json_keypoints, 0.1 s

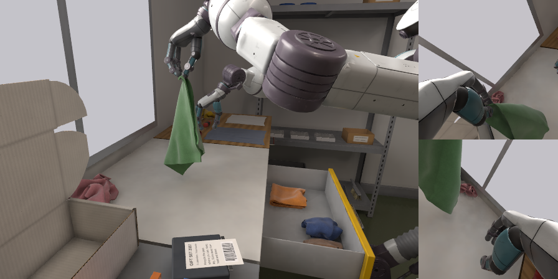R 844 -228 958, 1 0 -100, 92 39 1, 39, tips 21 28 153, 30 88 155, 6 88 154. L 858 63 1210, 3 24 -97, -99 12 0, 0, tips 22 -52 151, 30 -70 154, 6 -68 152. Base. Camera 574 897 1273, 22 -93 -31, -97 -23 1
{"right": {"points": [843.0, -228.4, 1078.2, 816.7, -239.6, 958.0, 871.1, -216.3, 958.5], "thumb": [20.9, 28.3, 152.7], "index": [30.0, 88.0, 154.5], "middle": [5.7, 87.8, 154.1]}, "left": {"points": [854.1, 34.0, 1326.0, 847.9, 64.0, 1209.5, 867.8, 61.6, 1209.6], "thumb": [22.3, -52.1, 150.6], "index": [29.8, -69.8, 153.9], "middle": [6.1, -67.5, 152.4]}, "base": [0.0, 0.0, 0.000]}

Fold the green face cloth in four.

{"right": {"points": [842.8, -228.3, 1078.4, 816.4, -239.6, 958.2, 871.1, -216.1, 958.7], "thumb": [21.0, 28.7, 152.7], "index": [30.0, 87.4, 154.5], "middle": [5.7, 87.3, 154.1]}, "left": {"points": [857.6, 21.1, 1323.2, 853.2, 65.1, 1211.2, 873.0, 62.5, 1211.2], "thumb": [24.1, -70.6, 142.6], "index": [29.4, -53.8, 147.8], "middle": [6.1, -62.5, 150.4]}}
